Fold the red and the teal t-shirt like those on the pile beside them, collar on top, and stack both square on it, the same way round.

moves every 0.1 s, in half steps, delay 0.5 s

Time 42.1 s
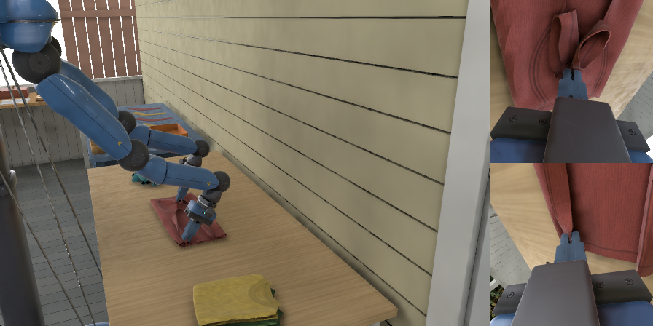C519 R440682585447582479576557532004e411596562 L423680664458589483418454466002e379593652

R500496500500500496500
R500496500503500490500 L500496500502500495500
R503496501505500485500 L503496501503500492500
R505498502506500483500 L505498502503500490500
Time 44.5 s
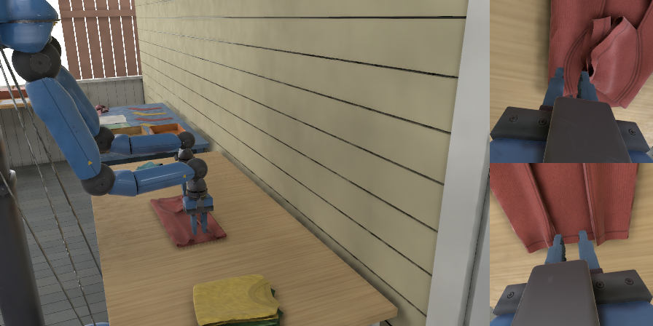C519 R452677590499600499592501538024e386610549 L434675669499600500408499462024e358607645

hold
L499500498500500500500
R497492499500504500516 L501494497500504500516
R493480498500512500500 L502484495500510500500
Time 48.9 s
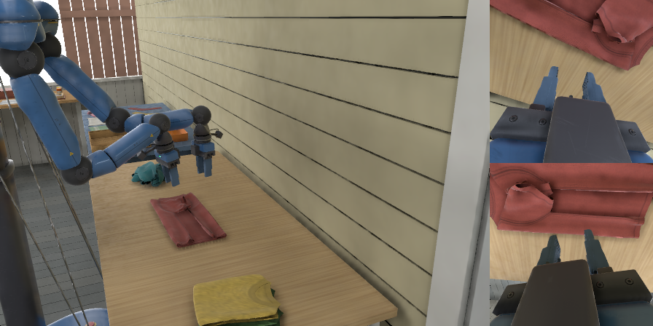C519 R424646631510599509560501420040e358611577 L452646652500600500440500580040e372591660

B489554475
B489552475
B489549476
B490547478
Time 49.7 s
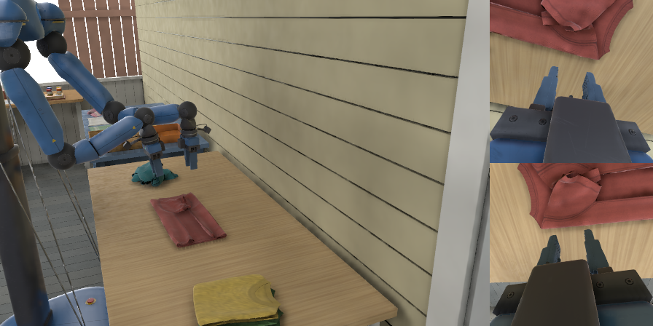C519 R406646657512599507546500411040e333611614 L437646673500600500454500589040e360591693

B495524489
B496518491
B497512494
B498507497
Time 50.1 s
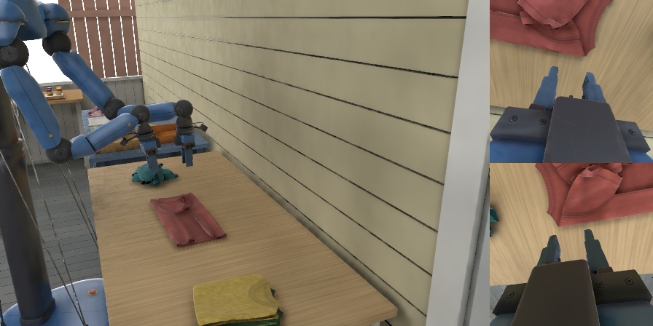C519 R401646666512599506541500409040e327611626 L433646681500600500459500591040e357591704

hold
hold
hold
hold
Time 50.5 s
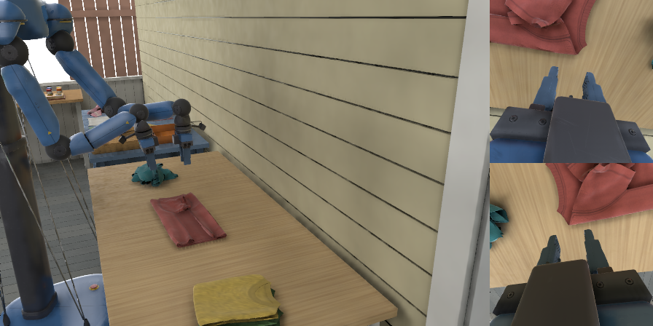C519 R398646673512599505538500408040e322611636 L431646686500600500462500592040e356591713

hold
hold
R498502501 L498502501
R500514500e500516500 L500514500e500516500
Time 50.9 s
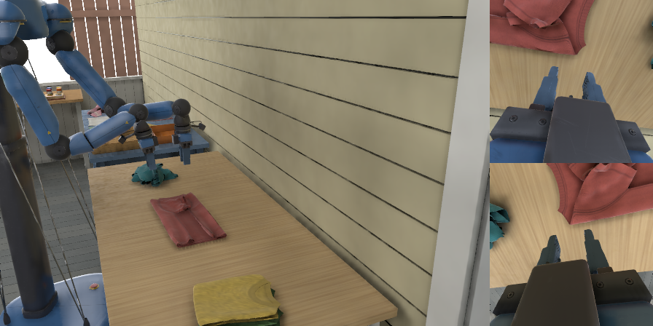C519 R398646672512599506538501408040e322611637 L430646686500600500462500592040e355591713

R499530498e500532500 L499530498e500532500
R499542498e500540500 L500542500e500540500
R500552500e497540499 L502552499e500540500
R501548502e497540499 L500548500e500540500
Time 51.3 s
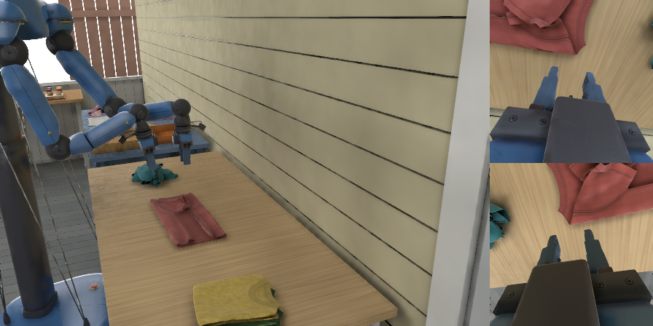C519 R398646673512599506538500408040e321611637 L430646686500600500462500592040e355591713

R501538502e500540500 L498538501e500540500
R500534500e500540500 L498536501e500540500
R499536498e500540500 L500538500e500540500
R500540500e500540500 L500540500e500540500
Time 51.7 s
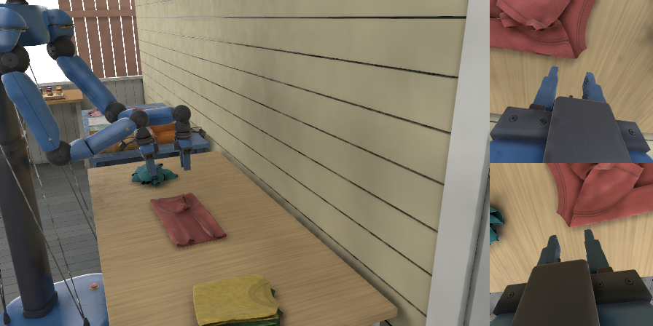C519 R398655673512599506538501408040e321619637 L431656686500600500462500592040e355599713

R500540500e500540500 L500538500e500540500
R500530500e503540501 L500530500e500540500
R500514500e503528501 L500514500e500528500
hold
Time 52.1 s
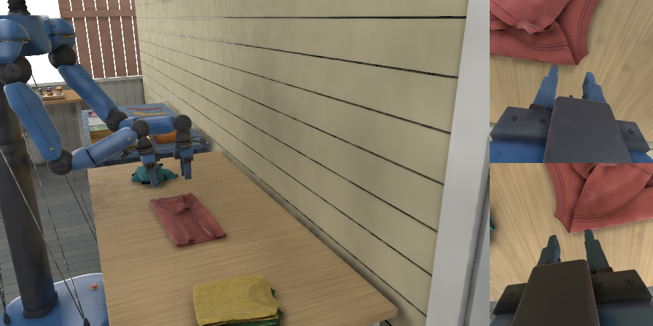C519 R398664673512599506538500408040e321628637 L430665686500600500462500592040e355608713

hold
R498500501
hold
hold
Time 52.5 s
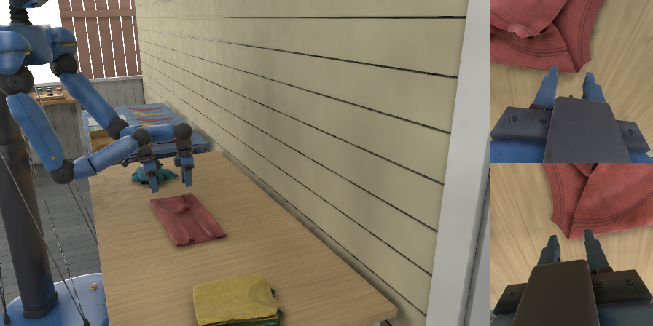C519 R398671673512599506538501408040e321635637 L431671686500600500462500592040e355615713

R499506498 L500506500
R499514498498500501500 L500514500
R500524496496500501500 L499524498497500499500
R502532493494500502500 L501532497
R502536493494502502500 L502536499497500497500
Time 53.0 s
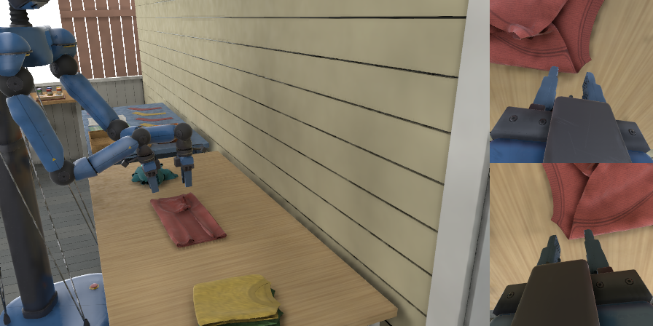C519 R398671673512599506538501408040e322636637 L431671686500600500462500592040e355616713

R502536493494502502500 L501536497495502498500
R500530496 L501530497
R501522497498500501500 L502520499497500499500
R501514497498500501500 L500512500
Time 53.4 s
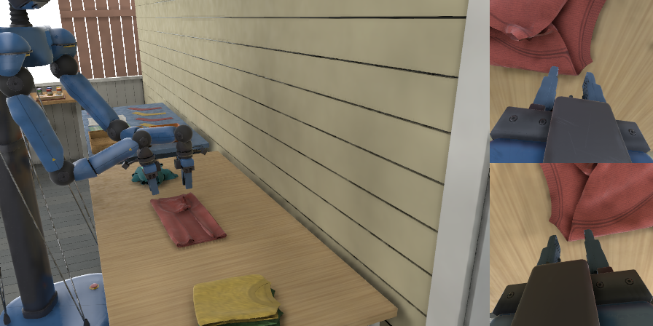C519 R398674672512599504538499408040e321636637 L431674686500600499462501592040e355616714

R499504498
hold
hold
hold
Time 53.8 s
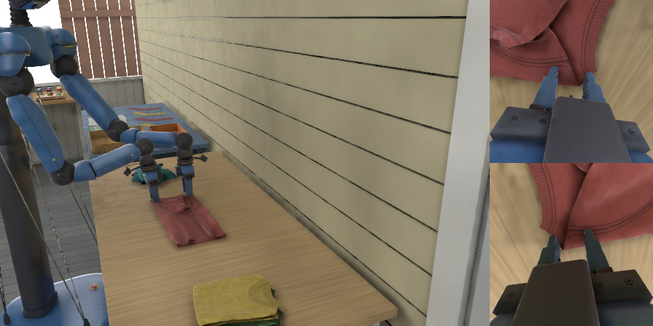C519 R398681671510600500537497407040e321636637 L431682686501600497463503593040e355616714

R500502500 L500502500
R500504500 L500504500
R500504500
R500504500 L500502500
R500504500 L500504500
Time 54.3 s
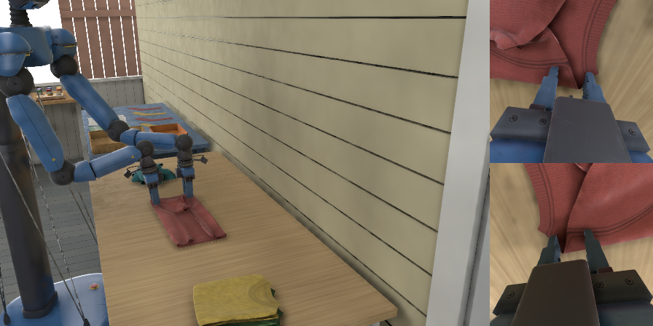C519 R398683670510600500537496407040e321636637 L431683686502600496462504593040e355617714

L500504500
R500504500
L500504500
hold
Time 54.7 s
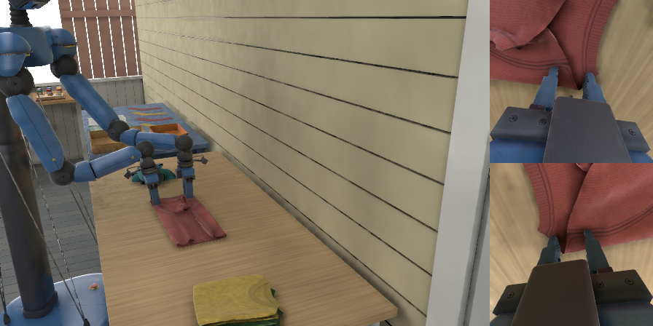C519 R398684670509600500537496407040e321636637 L431684686502600496462504593040e355616714

L500504500
R502504499 L500506500
hold
hold
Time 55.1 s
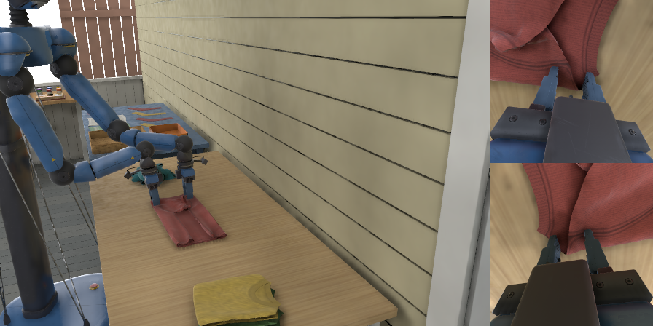C519 R398684670510600499537496407040e321636637 L431684685502600496462504593040e355616714

R500504500500500500493 L500506500500500500493
R502506499 L501506497
R503506497 L502506495
R503504492 L503506492
R505504490500500500493 L503506490501500502493
R505506490 L503506490500500500493
R505506490502500499493 L503508490500500500493
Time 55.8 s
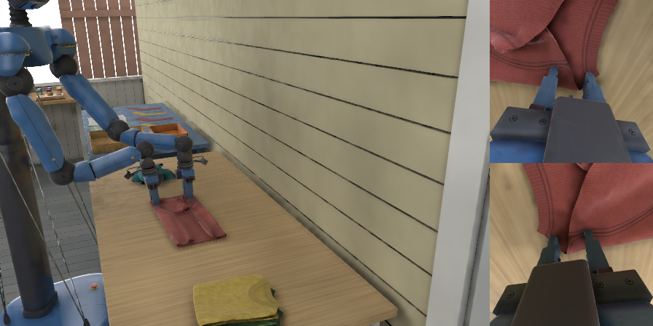C519 R398684670510600499537495407040e321636637 L431685685502600496463505593040e355616714

R505506490 L503506490500500500493
R503506492501500502493 L503506492500500500493
R503506492 L502508495501500502493
R501508497500500500495 L499508498501500502493
